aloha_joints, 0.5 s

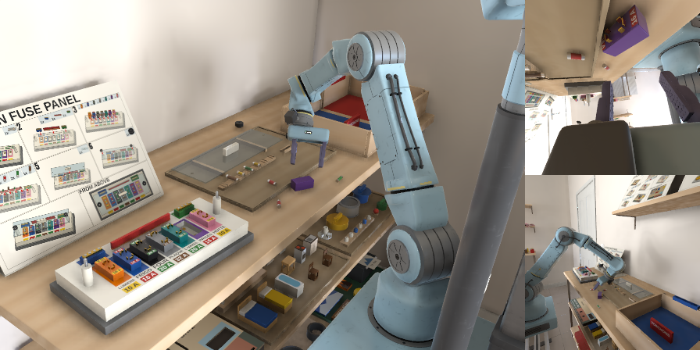R joints 31 33 1 94 -14 106 -8, 467 -166 80, -29 56 -78, -89 -46 0, 60. Torso joints 425. Base. Camera -158 892 677, 50 -73 -47, -81 -59 5
[0.547, 0.582, 0.020, 1.636, -0.249, 1.843, -0.136, 0.83, 0.425, 0.000, 0.000, 0.000]

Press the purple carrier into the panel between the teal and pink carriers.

[0.430, 0.426, -0.176, 1.843, 0.083, 1.367, 0.375, 0.83, 0.425, 0.000, 0.000, 0.000]
